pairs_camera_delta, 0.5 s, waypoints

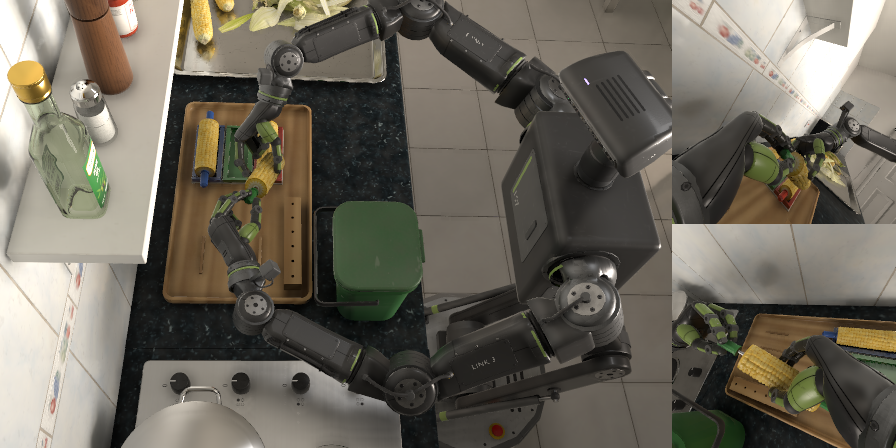R -141 -108 1307, 32 93 17, -93 27 24, 39, tips 19 24 124, 23 79 125, 7 77 125, -10 43 56, -22 42 51. L -163 -46 1212, 32 -71 63, 85 51 15, 7, tips 15 -34 124, 24 -54 125, 5 -57 125, -10 -43 56, -22 -41 51. Base. Camera 1227, 7 -51 -86

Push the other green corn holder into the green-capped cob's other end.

R: position x=+0 y=+0 z=-2 rotation rx=-0.1 ry=-0.1 rz=+0.0 grip=-15 thumb thumb_x=+3 thumb_y=+30 thumb_z=-11 index index_x=-1 index_y=-18 index_z=-3 middle middle_x=-1 middle_y=-15 middle_z=-4 ring ring_x=+0 ring_y=-1 ring_z=+0 little little_x=+0 little_y=+0 little_z=+0 | L: position x=+3 y=-6 z=+5 rotation rx=-2.3 ry=-1.3 rz=+0.0 grip=-7 thumb thumb_x=+2 thumb_y=-22 thumb_z=-8 index index_x=-2 index_y=+10 index_z=-4 middle middle_x=+0 middle_y=+12 middle_z=-6 ring ring_x=+0 ring_y=+0 ring_z=+0 little little_x=+0 little_y=+0 little_z=+0 | base forward=+0 left=+0 turn_left=+0.0
